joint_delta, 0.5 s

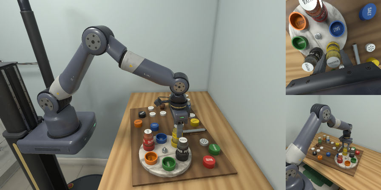R joints 5 52 63 0 65 -13, 621 -49 106, 1 0 -100, -13 99 0, 43. Torso joints 571. Base. Camera 550 -625 556, -11 90 -43, 99 9 -6

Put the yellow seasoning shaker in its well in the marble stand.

R500511505501483499495 B500500500
